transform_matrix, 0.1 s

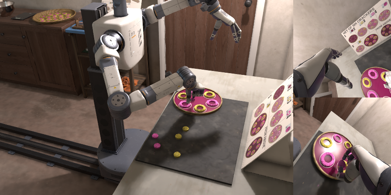R 486 -146 65, 0 0 -100, 22 98 0, 15, tips 17 26 107, 18 66 108, 7 45 63, -10 42 56, -22 42 51. L 599 -16 356, 0 0 -100, -100 0 0, 96, tips 15 12 123, 21 -106 124, 4 -106 125, -13 -107 122, -28 -104 102. Base. Camera 781 -1353 894, -35 76 -54, 92 38 -6
right matrix: -0.976 0.216 -0.002 0.486 0.216 0.976 -0.001 -0.146 0.002 -0.001 -1.000 0.065; gripper: 0.015; thumb: 0.017 0.026 0.107; index: 0.018 0.066 0.108; middle: 0.007 0.045 0.063; ring: -0.010 0.042 0.056; little: -0.022 0.042 0.051
left matrix: 0.002 -1.000 0.000 0.599 -1.000 -0.002 0.001 -0.016 -0.001 0.000 -1.000 0.356; gripper: 0.096; thumb: 0.015 0.012 0.123; index: 0.021 -0.106 0.124; middle: 0.004 -0.106 0.125; ring: -0.013 -0.107 0.122; little: -0.028 -0.104 0.102
base: 0.000 0.000 0.000

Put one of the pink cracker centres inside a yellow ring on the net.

right matrix: -0.959 0.285 0.000 0.508 0.285 0.959 -0.002 -0.090 -0.001 -0.002 -1.000 0.063; gripper: 0.000; thumb: 0.017 0.030 0.105; index: 0.018 0.062 0.106; ring: -0.011 0.042 0.057; little: -0.022 0.042 0.050
left matrix: 0.001 -1.000 0.000 0.599 -1.000 -0.001 0.000 -0.015 0.000 0.000 -1.000 0.356
